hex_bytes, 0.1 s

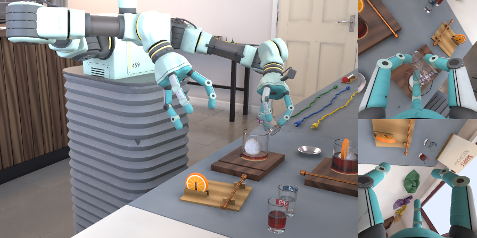R 39 259 1005, 49 77 -41, 59 -64 -49, 101, tips 0 -68 147, 36 21 147, -58 33 147. L 272 349 1232, -9 76 -65, -57 -57 -59, 36, tips 0 25 145, 18 -11 146, -27 -19 148. Base. Camera 1249, 0 27 96, 100 0 0

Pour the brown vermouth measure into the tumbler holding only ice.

8008008008008008004868008008008008008008008008008387BD7E581F7FF620D8D800800800800800800800800800800800800
